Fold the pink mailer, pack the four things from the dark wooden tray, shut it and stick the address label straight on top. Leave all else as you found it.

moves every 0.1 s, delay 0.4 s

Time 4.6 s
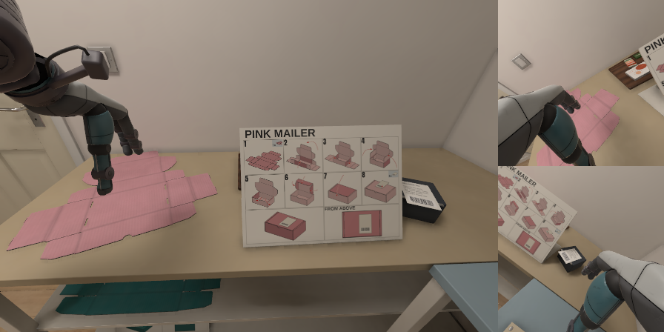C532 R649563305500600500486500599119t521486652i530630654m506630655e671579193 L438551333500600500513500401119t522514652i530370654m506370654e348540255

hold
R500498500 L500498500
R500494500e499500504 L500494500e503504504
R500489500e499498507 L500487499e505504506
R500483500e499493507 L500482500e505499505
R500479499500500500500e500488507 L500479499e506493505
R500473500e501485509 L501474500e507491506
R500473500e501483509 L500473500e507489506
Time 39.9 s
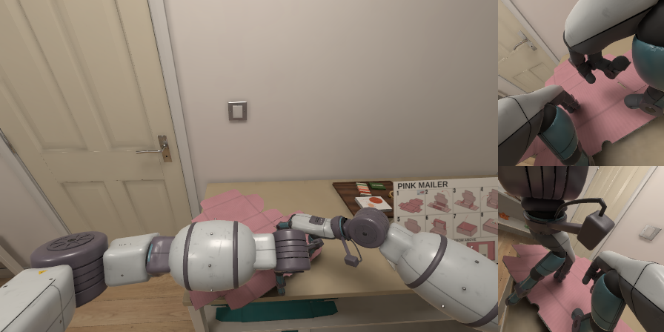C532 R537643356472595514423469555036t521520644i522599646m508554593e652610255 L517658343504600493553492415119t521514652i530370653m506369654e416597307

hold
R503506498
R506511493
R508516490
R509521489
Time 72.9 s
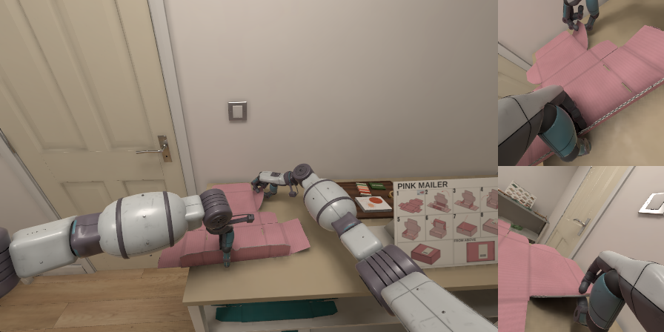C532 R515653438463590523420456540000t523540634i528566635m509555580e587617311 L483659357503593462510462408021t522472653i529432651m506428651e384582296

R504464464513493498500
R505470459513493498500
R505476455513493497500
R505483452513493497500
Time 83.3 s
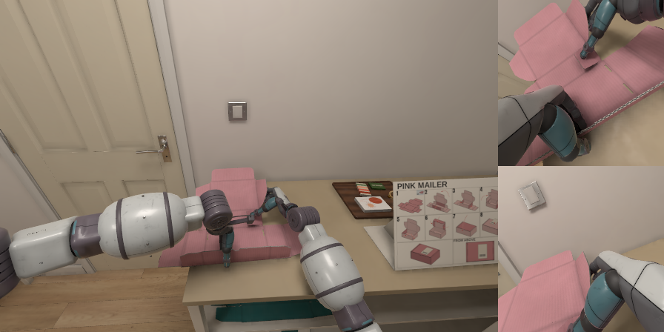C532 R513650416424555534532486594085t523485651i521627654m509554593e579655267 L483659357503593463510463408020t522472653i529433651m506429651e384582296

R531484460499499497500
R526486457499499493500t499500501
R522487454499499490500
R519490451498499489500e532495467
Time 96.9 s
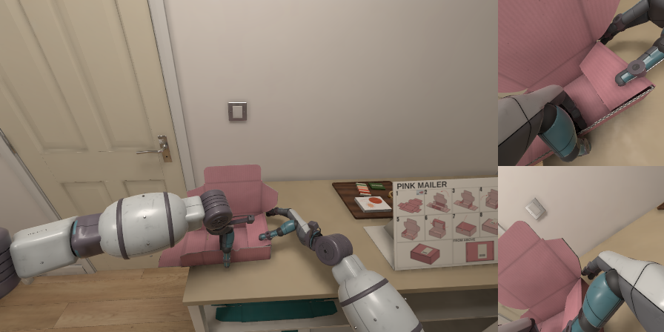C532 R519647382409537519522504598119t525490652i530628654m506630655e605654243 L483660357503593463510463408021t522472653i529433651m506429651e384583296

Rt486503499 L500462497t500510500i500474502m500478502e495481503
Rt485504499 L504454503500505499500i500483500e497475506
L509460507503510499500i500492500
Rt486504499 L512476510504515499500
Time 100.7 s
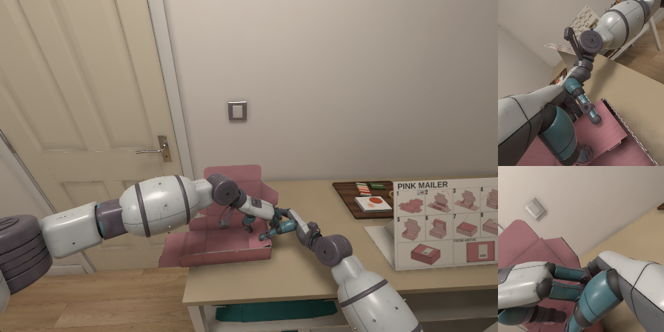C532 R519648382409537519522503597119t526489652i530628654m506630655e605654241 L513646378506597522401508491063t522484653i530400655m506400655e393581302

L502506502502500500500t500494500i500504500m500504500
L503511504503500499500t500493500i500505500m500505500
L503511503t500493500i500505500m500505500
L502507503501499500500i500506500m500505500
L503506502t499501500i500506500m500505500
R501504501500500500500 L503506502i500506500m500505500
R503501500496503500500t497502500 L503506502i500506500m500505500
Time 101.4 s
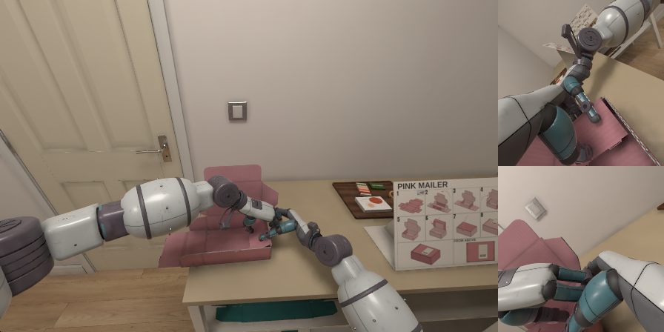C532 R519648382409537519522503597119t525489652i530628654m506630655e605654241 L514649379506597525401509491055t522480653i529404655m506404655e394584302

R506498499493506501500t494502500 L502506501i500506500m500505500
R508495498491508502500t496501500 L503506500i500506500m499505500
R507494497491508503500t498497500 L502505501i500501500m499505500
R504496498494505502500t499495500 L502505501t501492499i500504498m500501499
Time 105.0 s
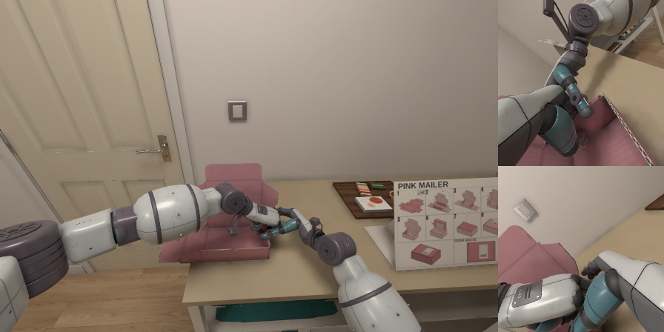C532 R521645381410538521525507596119t522486652i530628654m506630655e604655241 L519655380506597525401509490006t521459652i530434654m506431653e398586303

R499512500t490502500
R499513500t487502500 Li500504499m500502500
R499512500 Lt500495499
Rt483503500 Lm500503500
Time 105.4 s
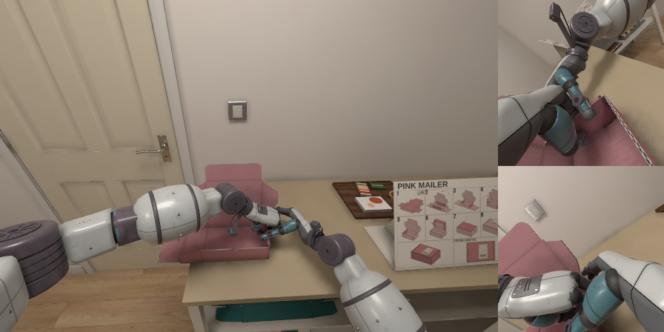C532 R521647381409537520522503597119t528485652i530628654m506630655e606654241 L519655380506597525401509490007t521460653i530434653m506431653e398586303

Rt481504500 Li499504499
Rt479504500
Rt478504500
Rt477504499
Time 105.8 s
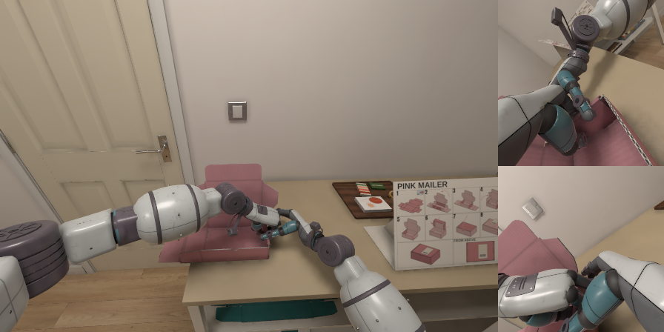C532 R521648381409537519522505597119t534484651i530628654m506630655e606654241 L519655380506597525401509490007t521460653i530434654m506432654e398586304

R499504500t475505499 Lt501490498i500506498m501504498
R499490500t472507499 Lt502480494i500513495m501507496
R504479500504499497500t473507499 Lt504470489i499520491m501511494
R518475501503498493500t478506498 Lt504470488
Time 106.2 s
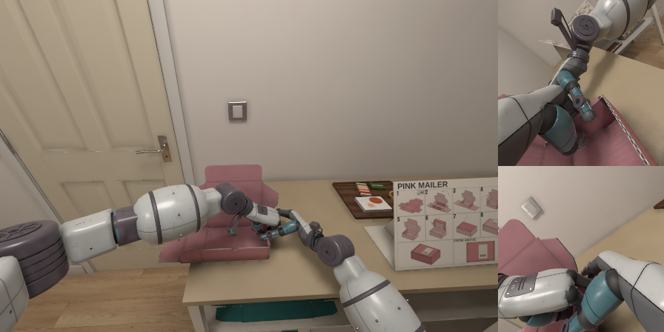C532 R521648381409537519523506597119t533484652i530628654m506630655e606654241 L519655380506597525401509490006t521460653i529434654m505432654e399586304

R532477500501497489500 Lt504470488i499523490m501513494
R539478499500496488500t493501498
R539479499499496488500t504498500 Lt503470488m500509495
R538480500499496487500t516495502 L500499500
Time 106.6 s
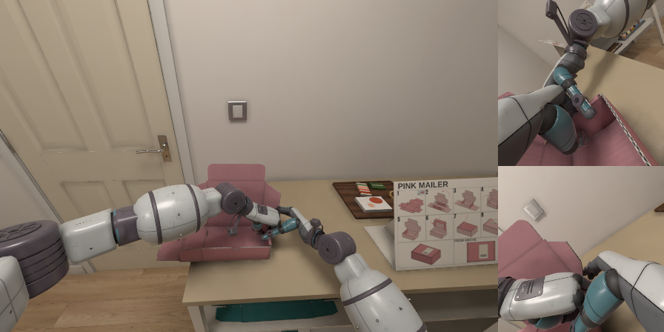C532 R521644381410538519523505597119t512489651i530628654m506630655e606654241 L519655380506597525401509490004t521458653i529434655m506433654e399586303

R534482500499496488500t516496502 L502498500
R526489499499497493500t513497501 L508498498
R522497497499497498500 L516499495500498500500t500472490i497518492m501508496
R525501496500496500500t504500500 L524500492500496500500t499478492i497515493m501507496
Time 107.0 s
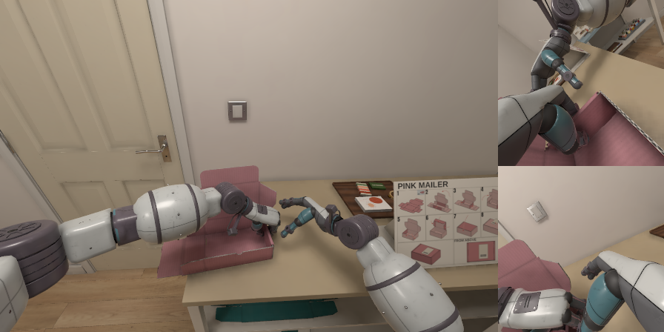C532 R538634380418555515519501598119t504490650i530628654m506630655e625641247 L519655380506597525401509490003t523459653i532435655m506435653e398586303

R530500495500495500500 L530500491500496500500
R532501495500495500500 L533500490500496500500t500477492i495514494e519501509
R532501495500496501500 L533500490500495500500e520502508
R532500496500496501500 L532500491501495500500e521504507
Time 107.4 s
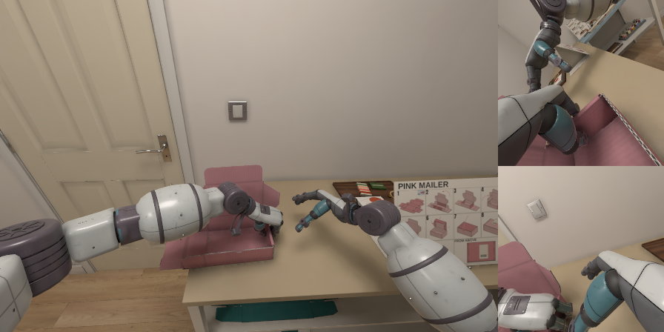C532 R548631380422562511515501599119t520486652i530628654m506630655e633635248 L522654379506597525401509489003t523459653i533436655m505435653e400586304

R531500496500495500500 L531500490501496500500
R531501495500495500500 L531500490500496500500t502476492
R531500495500496500500 L531500491500495500500t502477492
R531501495499496500500 L532499491501495500500
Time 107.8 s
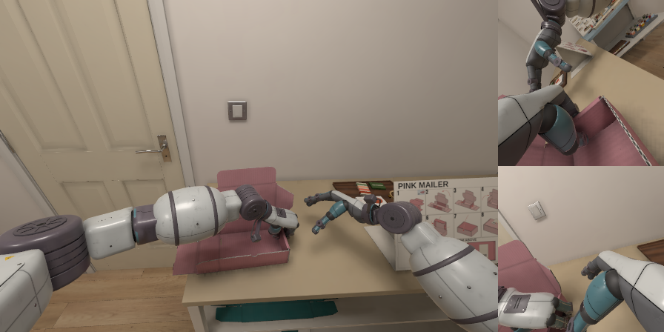C532 R563631377421561506507501600119t522486651i530628654m506630655e643627243 L537654375503597525402508481004t521460653i529436655m505434653e410587308

R529501495499495500500 L530500490501496500500t503476492
R523502496500496500500 L524502492500497499500t503473490i500516492m501509495
R515503497 L516503495500497500500t502476492i500514494m501508496
R507502499500499500500 Lt503474491i500515493m501509495
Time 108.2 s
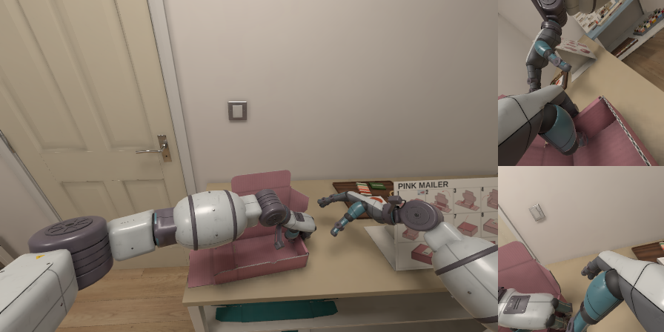C532 R576631375421561500501500600119t522487651i530628654m506630655e648622240 L550654371502597525403508475004t520460653i529436654m505434653e421591310

L502500499t503471489i499517492m502510495
Lt503475491i498515493e499498501
Lt502477492i497513494m501508496
hold
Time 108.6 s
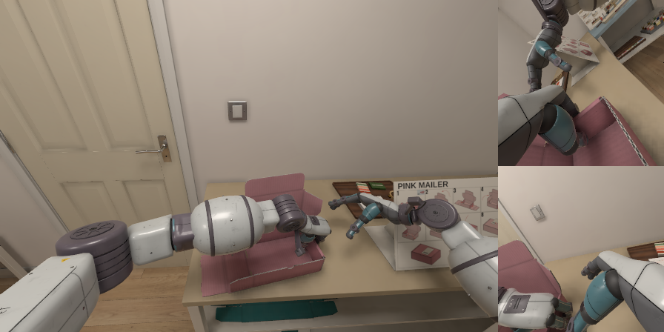C532 R585631373421561497496501600119t522487651i530628654m506630655e649621238 L559655368500597525405508471004t521460653i530436654m505434653e427594311

R500499498500499498500 Lt502485496i500509497m500506498
R500496494499497492500 L500499500t501496499i501502499m501501499
R500493490498495486500 Lt501500500i501500500m501500500
R500491489498494484500 L500498500t500501500m500499500
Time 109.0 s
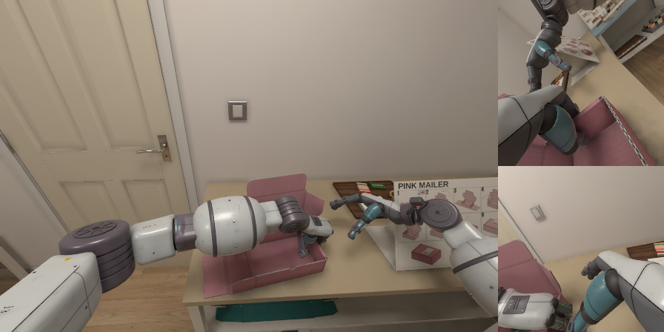C532 R585631373421561496496501600119t522487651i530628654m506630655e649621239 L559655368500597526405508471004t521459653i529436654m507434653e427593311

R500493488498493483500 L500498500i500499500
R500493488499493483500 L500498500t500500499m500499500
R500492488499494484500 L499495499t500503499i500496499m500496499
R500493487498494484500 L499486496t500506499i500489499m500490500
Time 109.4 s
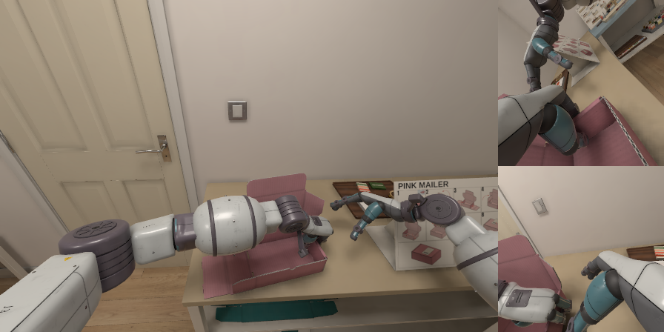C532 R585630371428569493492502600119t522487651i530628654m506630655e653616240 L559655368500597526405508471006t521461653i531435655m507433653e427593311

R500494487498494484500 L499477494t500509500i499483500m500487501
R500494487498493484500 L500474493t500509500i499483500m499487501
R500494487498493484500 L500475493t500509501i499487501m499488501e495486504
R501494487498494483500 L499475493i500492500m499491500e495485504
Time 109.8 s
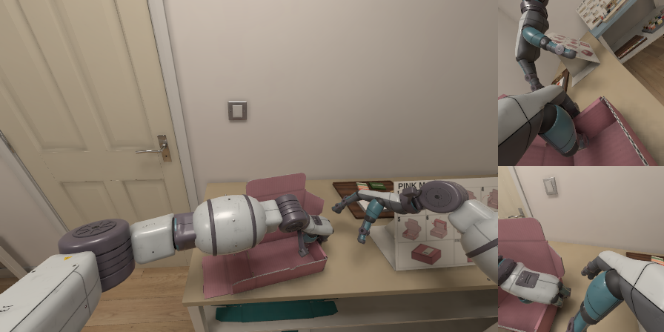C532 R586627365450586485484508598119t522487651i530628654m506630655e662600244 L559653367501597526405508471012t521463653i531433654m507430653e426592311

R501495488498494484500 L497475492500500500500t500503500e493487503
R500497490499495488500 L494479488t501499500i500498500m500498500e490491500
R500498493499496492500 L490482486e486492499
R500498497499498496500 L486483484
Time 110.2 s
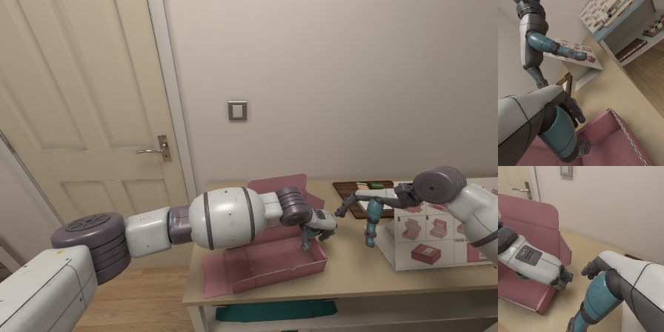C532 R587626360471593479478515596119t522487651i530628654m506630655e664592247 L559643365501597526405509471038t521473653i530415654m506415654e425588313

L486488485t500499500
R500500500 L492494491
hold
hold
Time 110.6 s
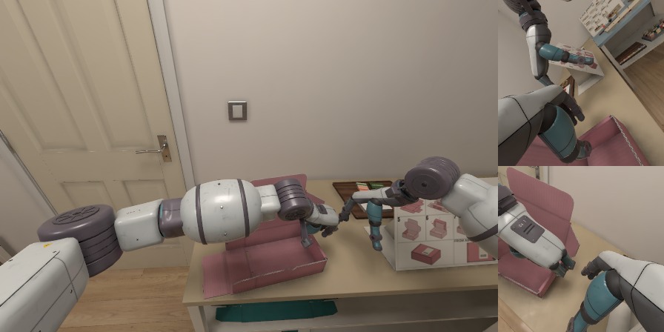C532 R589625355491597476474521594119t522487651i530628654m506630655e666587251 L556633360501596526405509471044t521475653i530410654m506410654e418583313

hold
L500500500
hold
Lt500502500i500497501m500502499
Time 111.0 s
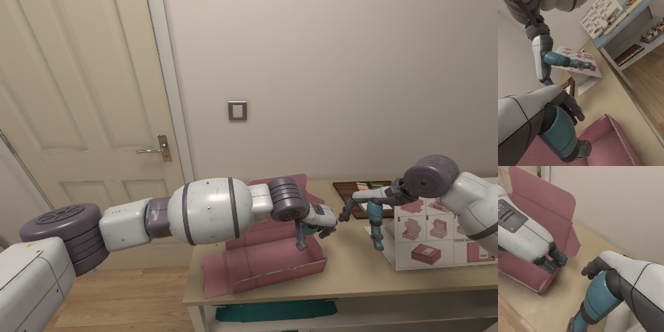C532 R589624355491597476474521594119t522487651i530628654m506630655e666587251 L553631356501597526405509471044t522474653i530410654m506410654e416583312

Lt500512502i498486503m501516490
Lt500525502i495474502m501530470
Lt500529500i493472499m502528454
Lt500528497i497475496m499517454
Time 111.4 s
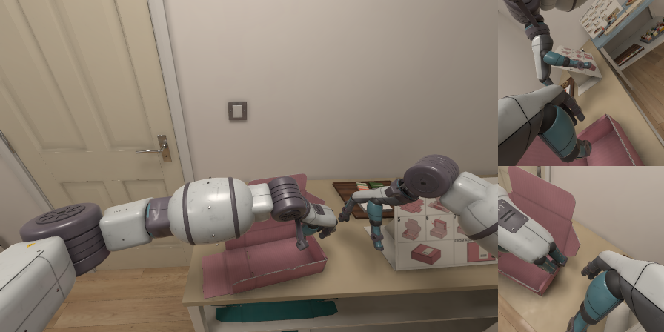C532 R589624355491597476474521594119t522487651i530628654m506630655e666587251 L553631356501597526405509471044t522474653i530409655m506410654e416583312

Lm500508474
Li497493498
Lm501501494
hold
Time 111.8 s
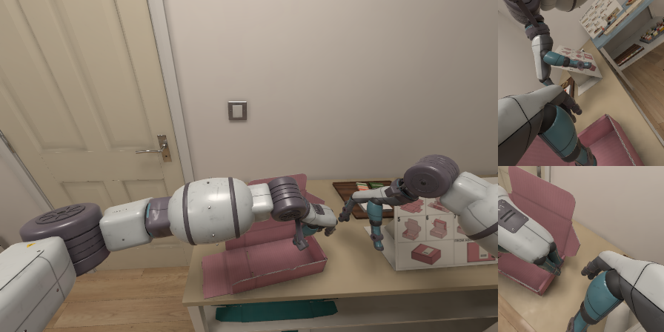C532 R589624355491597476474521594119t522487651i530628654m506630655e665587251 L553631356501597526405509471074t521505654i525378655m507443607e416583312

Rt500506502i500498501m500498500 L495499500500499499500t500493501i499507501
Rt500509502i500494501m500494500 L480498497499496498500t500489502i500511502
Rt500512501i500491500m500491499 L464498495497494496500t500487501i500513501
Rt500511501i500490500m500490500 L457498494497493495500t500489500i500511500e458505480
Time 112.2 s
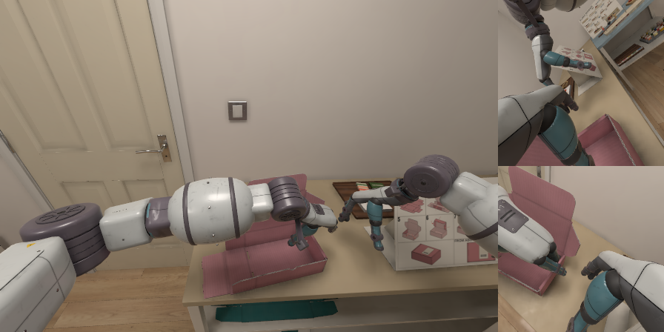C532 R589624355491597476474521594119t522487651i530628654m506630655e665587251 L553631356501597526405509471085t521514652i522372653m508446595e416583312

Rt500507500i500490499m500489500 L457497494497492495500t500489500i500511500e458503479
Ri500490500m500489500 L458498493497492496500t500490500i500510499
Rt499487498i500490500m500489500 L459499494496493496500t500491499i500511494
Ri500490500m500489500 L459498494496493496500t501490493i500506496
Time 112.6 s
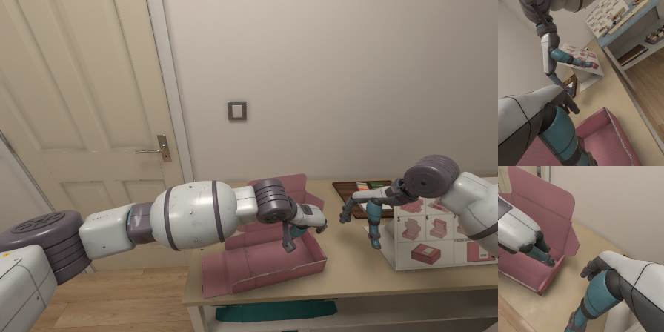C532 R589624355491597476474521594105t522496653i530620655m506623654e665587251 L543630355503597524407512465066t522501653i522385655m508446593e408585308

R494500499500500499500i500489500m500489500 L458499494497492496500t500495496i500503494
R479502495499500497500i500495500m500489500 L458498494497492496500t500497494e464498471
R465503491498500496500i500495500m500495500 L458498494497493496500t499500498i500501497e465495471
R458503490497500495500t501502501i500499500m500499500 L458498494497493496500t499499497e466495469
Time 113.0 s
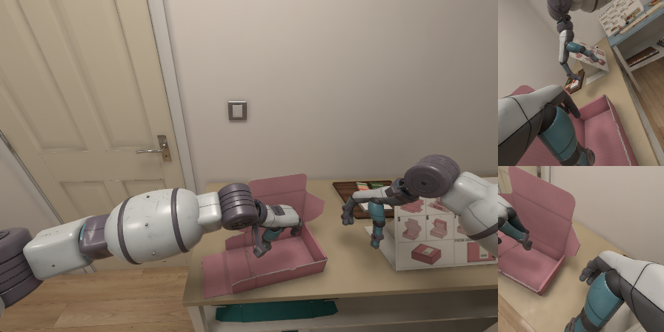C532 R589624355491597476474521594094t521492653i530605655m506607655e665586251 L523629351508598519413516453044t522487652i522400650m508446593e386587295

R458504489496499495500t501513502i500493499m500498499 L458501494497493496500e467498468
R458502490497499495500t500504501i500498500m500498500 L458502495498492497500t500499499e469497467
R458503489497499495500t500504499 L459508496499492498500
R458502489497500495500t500503499 L461510498501492498500
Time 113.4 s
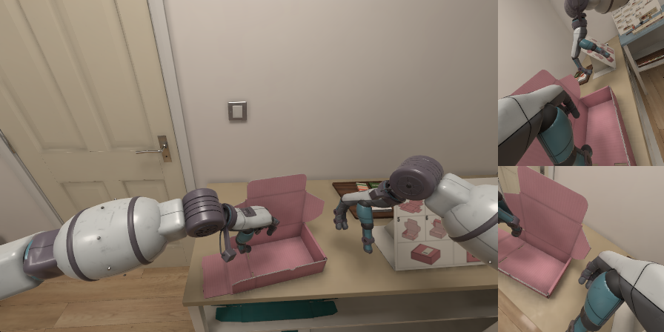C532 R579626352495596474475524594088t521490653i530598655m506598655e662591255 L508628349512598517419519444040t522484647i522401647m508446593e375586286

R459504490497500496500t500508499 L462517500502492500500
R460508491497499496500t500510500 L465521501504492501500
R464515492497499496500t500510500 L466523502505492502500
R474526495t500511500 L467525502505492502500
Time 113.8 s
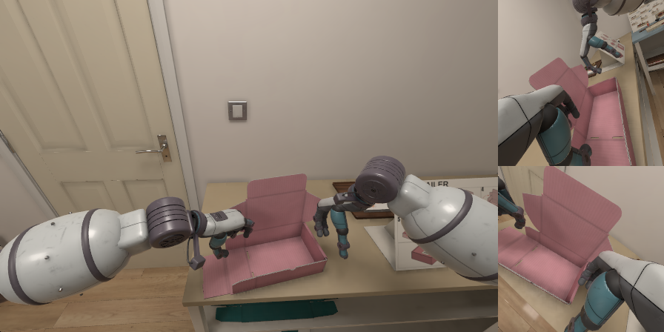C532 R559627347502595469477530592078t522498654i529596655m506596655e649603271 L488631347514597518429522434039t522483645i522401646m508446593e359586268

R485536498499500499500t500511500 L471527501506493502500e491509474
R493541500t500504500i500497500m500498500 L479533500506494503500
R498539501t500515499i500489499m500494499 L487535500505496504500
R499532501t500501500i500501500m500500499 L494531500503498503500
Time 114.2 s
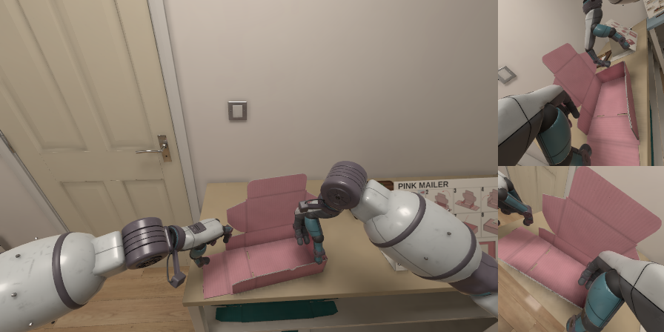C532 R545633343507594466478535591066t522510653i529596655m506596655e638611279 L473640348510596525436525427039t522483645i522401646m508446593e353590255

R500522501501500500500t500502500i500504500m500502500 L499521500502500502500
R500511500 L501511500
R500503500
hold
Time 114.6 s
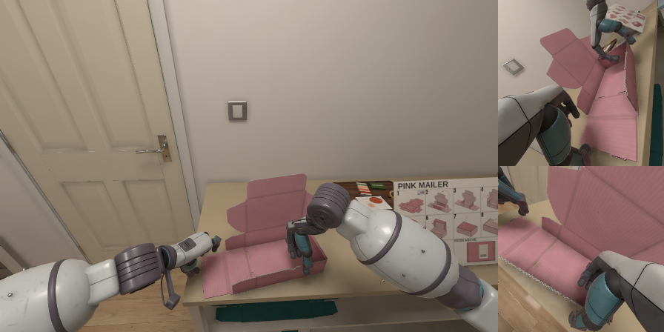C532 R543649344508593465478536591048t522522653i529589654m506593654e636617275 L466654348504595532440528425039t522483645i522401646m508446593e352596248

hold
R501503500 L500500500
R503510502
R504516504501499500500
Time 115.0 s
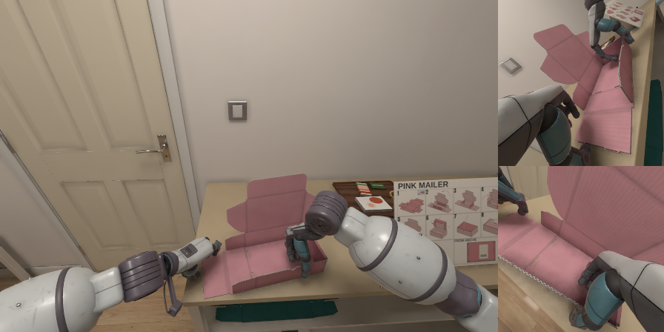C532 R543652344508594466478535591056t522520653i530596654m506596654e636617274 L466656348504595532439528426039t522483645i522401646m508446593e353598247

R503518503
R501516501
R500512499
Rt500501500
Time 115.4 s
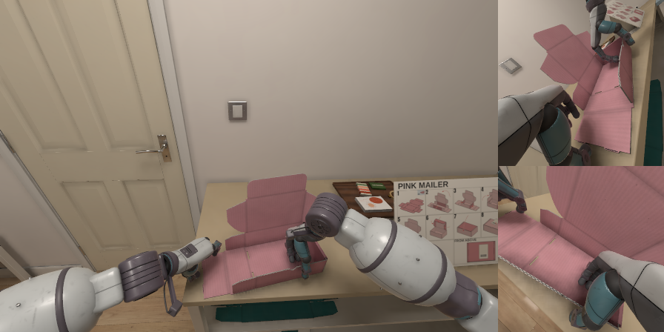C532 R544654344508594466478535591056t522520653i529596654m506596654e637618273 L466656348504595532439528426039t522483645i522401646m508446593e353598247

Ri501505502
Rt500502500i501506502
Ri501507502m500503501
Ri501508502
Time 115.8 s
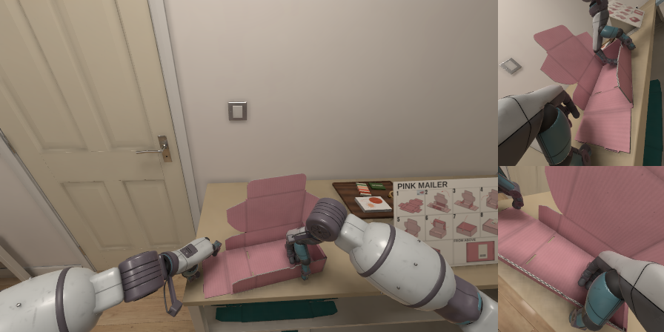C532 R544658346507595469477532592054t522519653i529592653m506594654e637619272 L466656348504595532439528426039t522483645i522401646m508446593e353598248

R500511497t499502500i501509502m500503501
R500512497i501510501 L500503501
Ri501511501m500503501 L500505501
Ri501512501m500504501 L500507502
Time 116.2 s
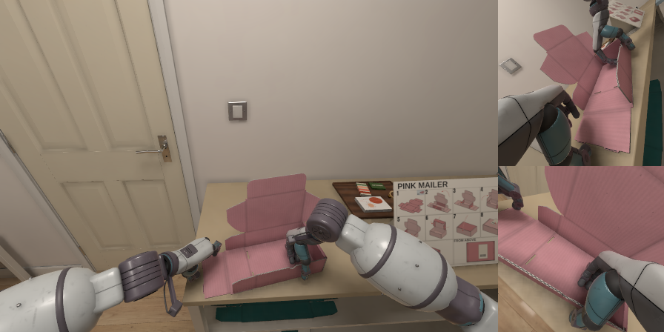C532 R544657346507595470477531592053t522520653i530591654m506595654e638619272 L466656348504595532439528426039t522483645i522401646m508446593e353598248

Ri501513501 L500506502
Ri501514501 L500506502
L500506502
Ri501515501m499504501 L500501501
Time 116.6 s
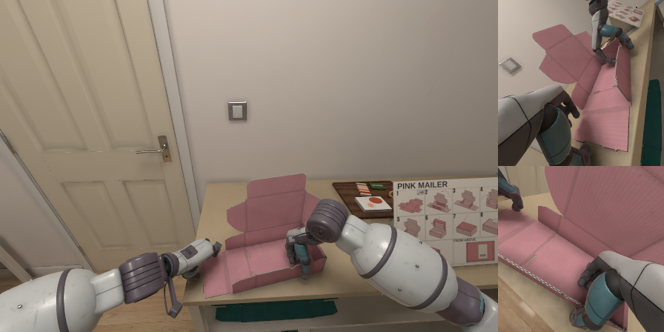C532 R544658346507595470477531592053t521520653i530591654m506595654e638619272 L466658348504595532439528426039t522483645i522401646m508446593e354599248

R500513498i501515501 Lt501501500
Rt500501499i501516501
Rm500504502
Ri502518502 L500501502
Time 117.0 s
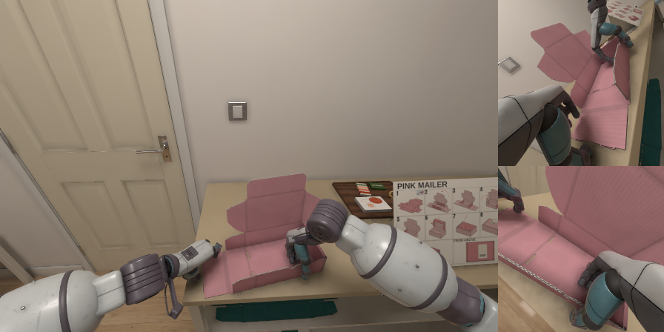C532 R544658346507595470477531592053t521521653i530592654m506596654e638619272 L466659348504595532439528426038t521482645i522401646m508446593e354599248

hold
Rt500499500i502519501 L502501503
R500513498t500499501i502520501 L511502505
Ri502520501m499504502 L520503507
Ri502521501 L518503506
hold
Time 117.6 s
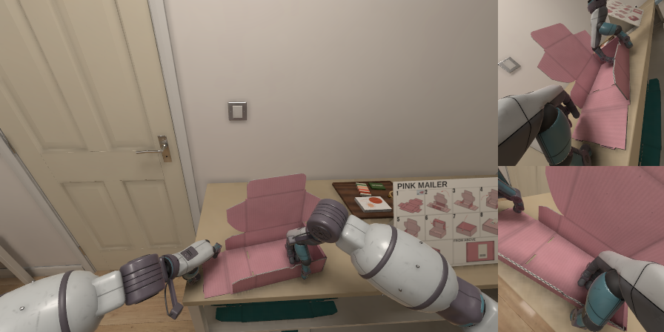C532 R544657346507595470477531592052t521521652i530592654m506596654e638619272 L466659348504595532439528426039t522483645i522401646m508446593e354599248

Ri502522500 L503501504t505497499
L501498503t507496499
R500513499i502522500 L502494503
Ri502522500m500504501 L504490503t507495498
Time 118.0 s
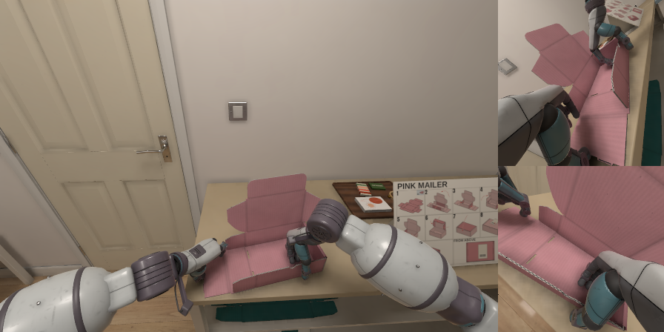C532 R544657347507595470477531592054t521520653i530593655m506596655e638619272 L471659350503595532439527426043t517486646i522401646m508446593e357602252

Ri502522500 L505487503t507494498
Ri502522500 L506485503t508494498
L508483504t508494498
Ri502522500 L510482504t508494498
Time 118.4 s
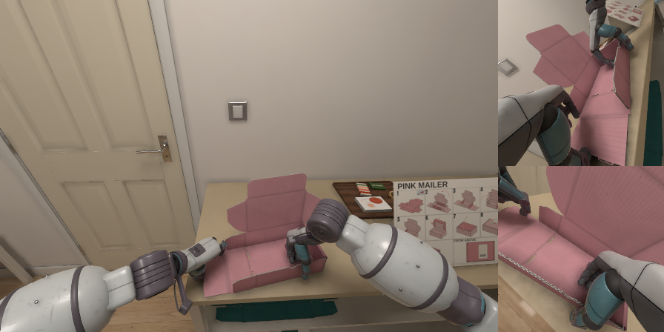C532 R544657346507595470477531592055t521520653i530594655m505596655e638618272 L471657350503595532439527426043t519486646i522401646m508446593e357602252

R500513499 L513481505500499500500
Ri501522500 L515482505
Rm500502500 L517484506t505498499
L516488506
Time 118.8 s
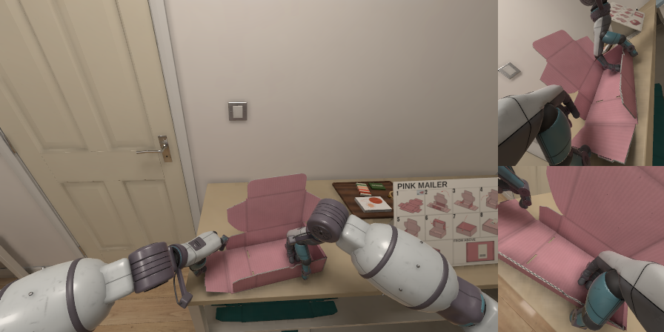C532 R544657346507595470477531592055t521520653i530595655m505597655e638618272 L473649350503595532438527426039t521483645i522401646m508446593e357599254

L510494504t503501500
L504498502t501501500
hold
Rm501501500 Lt499500501
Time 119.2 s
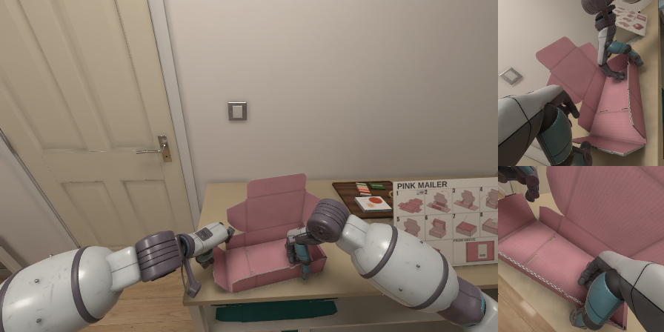C532 R544657346507595470477531592056t521520653i530595655m506597655e638618272 L478642352502595532439527426036t525480644i522401646m508446593e359599259

L499501502t499501502i500499501
Ri501523500 L490500500t498504507i499496507
Rm500500501 L478497499499499499500t493505509i500494508
L477494504498496495500t498507507i500491506
